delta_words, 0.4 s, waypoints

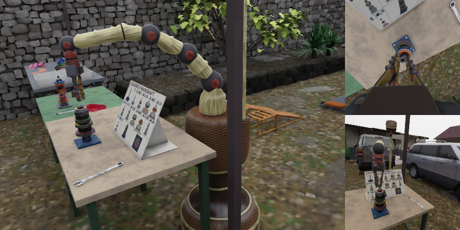R -529 406 1463, 2 100 1, 1 1 -100, 18. Base. Camera 670, -3 35 94, 100 7 0

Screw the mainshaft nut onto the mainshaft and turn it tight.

R left 3 down 8 near 5 ccw 1 tipleft 1 close 17 B500500500
